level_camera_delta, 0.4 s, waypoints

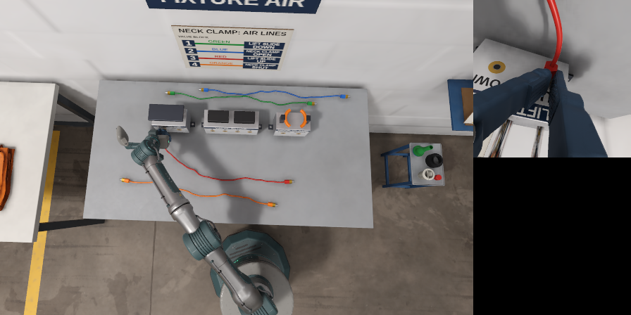R -334 1246 324, -1 85 53, -100 -1 0, 4. Base. Camera 1310, 0 99 17, 100 0 0

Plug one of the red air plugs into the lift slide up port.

R499504497500500499496 B500500500
